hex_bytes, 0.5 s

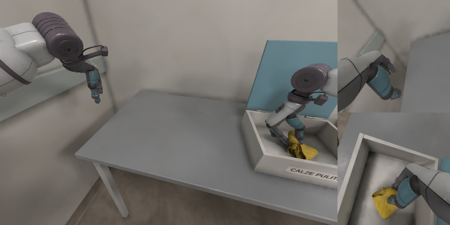R 487 397 371, 51 79 -35, -65 61 44, 10, tips 23 31 154, 30 61 154, 9 61 155. L -305 257 505, -1 100 0, 35 1 -94, 60, tips 21 -17 154, 30 -98 155, 6 -98 154. Base. Head -10 35. Camera 1250, 0 57 82, 100 0 0

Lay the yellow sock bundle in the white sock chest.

8007F77F28008008007907CB5158B0812B148887F3A6F84F8008008008008008007E2800800800800800800800800800800800800800800
